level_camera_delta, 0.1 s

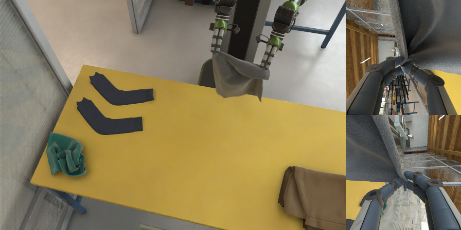R 146 1127 919, -23 12 -96, -3 -99 -12, 0, tips 0 -6 146, 12 9 148, -12 9 148. L 361 1177 868, -42 14 -90, 6 99 13, 0, tips 0 9 145, 12 -6 147, -12 -4 147. Base. Camera 2328, -3 88 47, 100 3 0

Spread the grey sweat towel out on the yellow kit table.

R503505523497500501500t500517492i500485494m500484493 L502511523498498501500t500467478i500527484m500527483 B500500500
